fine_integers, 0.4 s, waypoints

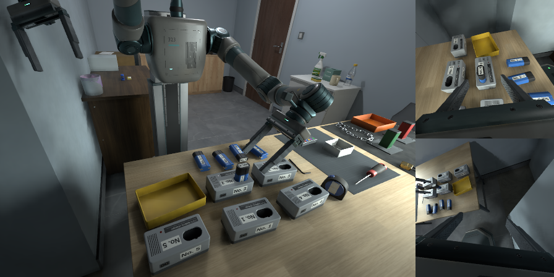R 299 -495 1130, 44 13 -89, -38 -87 -32, 128. L 738 -17 897, -10 -67 -73, -99 15 0, 94. Camera 1075 -406 1258, -73 45 -52, 49 87 6
29888,-49535,112959,-27605,6691,-5879,12800,73800,-1732,89692,16301,-18943,6434,9400

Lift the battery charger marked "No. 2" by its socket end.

29892,-49547,112948,-27607,6687,-5894,12800,73070,-6131,80496,16306,-18935,6438,9400
